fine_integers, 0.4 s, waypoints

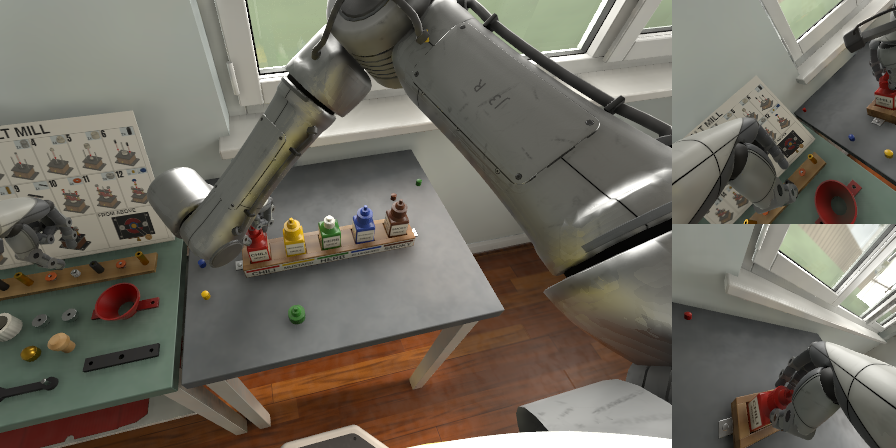R 572 57 113, 0 0 -100, 73 -68 0, 26, tips 15 29 134, 26 71 135, 6 72 134, -11 46 60. L 538 363 192, 0 0 -100, -98 21 0, 13, tips 15 -30 134, 17 -71 135, 7 -47 81, -11 -44 72. Base. Head -13 51. Camera 129 -14 657, 61 -14 -78, -23 -97 0
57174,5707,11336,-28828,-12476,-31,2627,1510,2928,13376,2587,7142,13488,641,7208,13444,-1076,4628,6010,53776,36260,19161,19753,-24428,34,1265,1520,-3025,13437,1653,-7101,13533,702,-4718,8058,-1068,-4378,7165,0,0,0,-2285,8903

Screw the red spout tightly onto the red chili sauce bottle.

57137,5640,11192,-28843,-12488,5,3244,1474,2516,13388,2613,7506,13500,666,7553,13457,-1073,4546,6077,53811,36267,19146,19752,-24429,35,1297,1532,-3002,13440,1604,-7093,13555,698,-4710,8058,-1066,-4378,7175,-4,-12,2,-2281,8904
